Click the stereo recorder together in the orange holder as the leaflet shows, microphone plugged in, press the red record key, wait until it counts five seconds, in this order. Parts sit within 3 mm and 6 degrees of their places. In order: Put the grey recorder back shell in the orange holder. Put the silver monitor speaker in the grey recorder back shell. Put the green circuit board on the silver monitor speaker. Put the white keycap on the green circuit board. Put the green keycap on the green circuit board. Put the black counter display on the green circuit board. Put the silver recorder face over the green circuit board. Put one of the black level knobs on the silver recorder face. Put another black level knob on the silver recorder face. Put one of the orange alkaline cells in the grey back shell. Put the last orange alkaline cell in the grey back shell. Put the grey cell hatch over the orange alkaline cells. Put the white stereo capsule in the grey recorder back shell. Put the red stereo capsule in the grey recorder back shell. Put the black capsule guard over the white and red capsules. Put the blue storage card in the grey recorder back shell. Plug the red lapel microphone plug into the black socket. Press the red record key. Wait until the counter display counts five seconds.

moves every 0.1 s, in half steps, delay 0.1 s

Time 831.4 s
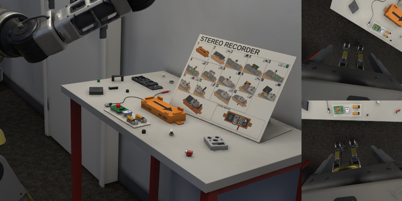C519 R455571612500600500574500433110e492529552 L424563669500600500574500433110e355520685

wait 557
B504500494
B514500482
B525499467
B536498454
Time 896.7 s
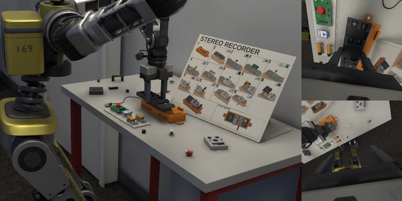C519 R506572600500600500533500406110e509529530 L509636651500600500583500555055e475552707

hold
L500500500
hold
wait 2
L509500508
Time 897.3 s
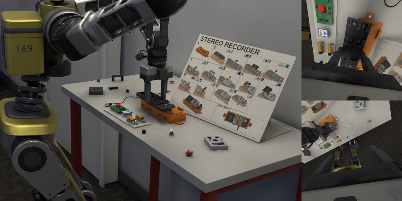C519 R506572600500600500533500406110e509529530 L509636650500600500584500555055e476552707

L520500514
L529502520
L530506522
L521510516
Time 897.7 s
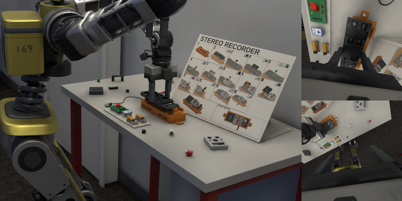C519 R506572600500600500533500406110e509529530 L514637654500600500584500555055e475554708

L511512508500500500500
L506514503
L502514500
L500512498
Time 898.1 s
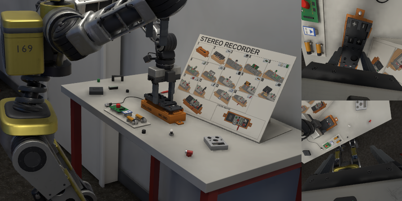C519 R506572600500600500533500406110e509529530 L516640655500600500584500555055e476556707

L500508500
L500506500
L500506500
L500506500
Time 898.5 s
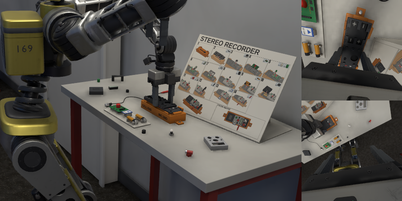C519 R506572601500600500533500406110e509529530 L516641655500600500584500555055e476557707

L500506500
L500504500
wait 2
L500504500500500502511
hold
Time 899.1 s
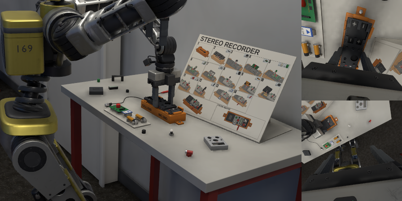C519 R506572600500600500533500406110e509529530 L516642655500600500584500555055e476557707

L500502500500500500500
hold
L500494500
L500484500
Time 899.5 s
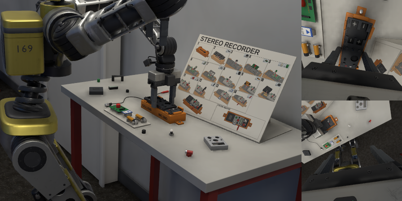C519 R506572600500600500533500406110e509529530 L516642655500600500584500555066e476557707

L500476500
L500474500
L492472509
L477470522500502500500
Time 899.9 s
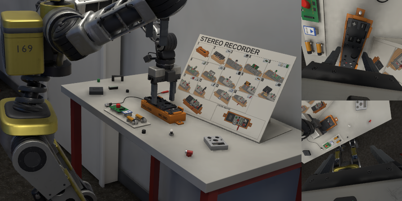C519 R506572600500600500533500406110e509529530 L516637655500600500584500555066e475554709

L463476544502506500476
L450488570502508502500e449478553
L448498588502506502500e434488565
L457500595502506500500e428498563
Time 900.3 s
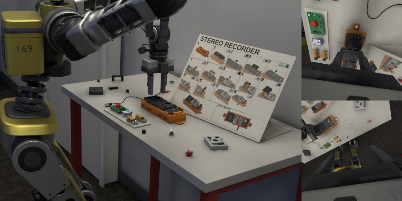C519 R506572600500600500533500406110e509529530 L508633664499600500586500552042e468550717

L476502601502508502500e430502556
L496502603502508502500e443506540
L515502603504506503500e458504526
L529506601504506501500
